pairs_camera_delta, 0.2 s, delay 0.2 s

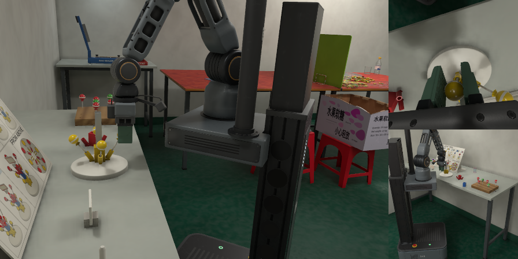R -196 23 918, -5 97 22, 20 22 -95, 25. Base. Camera 394, 5 -95 -30

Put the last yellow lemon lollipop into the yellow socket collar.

position x=+0 y=+0 z=-1 grip=+16
